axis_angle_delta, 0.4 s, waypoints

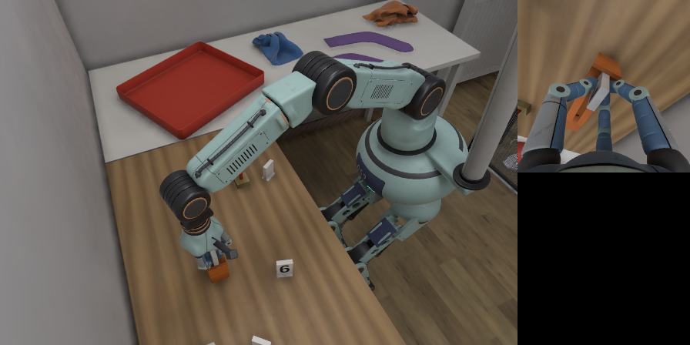R 597 146 83, -7 -2 -100, 100 -1 -7, 9, tips 0 -19 148, 7 6 146, -7 6 146. Base. Camera 635 603 879, -23 -62 -75, -92 38 -3

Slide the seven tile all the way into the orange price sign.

position: 0.0 0.1 0.0; rotation: 0.75 0.58 -0.33 0.1; gripper: 3.9; thumb: 0.0 -1.1 -0.1; index: 1.6 0.7 0.0; middle: -1.5 0.7 0.0
base: 0.0 0.0 0.0
